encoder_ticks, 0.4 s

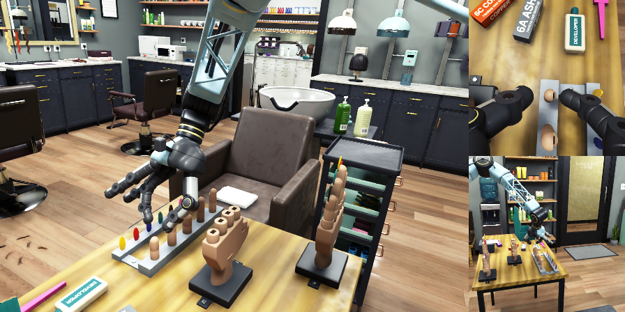R joints -18 62 -39 87 74 76 -56, 796 64 123, -3 58 -82, 100 6 0, 30, tips 0 -28 176, 30 125 157, 0 26 178, -30 125 157. Torso joints 611. Base. Camera 377 466 493, 48 -80 -37, -85 -53 5
1848,2757,1602,3040,2892,2910,1415,30,0,-28,176,30,125,157,0,26,178,-30,125,157,611,0,0,2048

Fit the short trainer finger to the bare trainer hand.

1843,2778,1602,3028,2911,2905,1418,31,0,-28,176,30,124,158,0,26,178,-30,124,158,610,0,0,2048
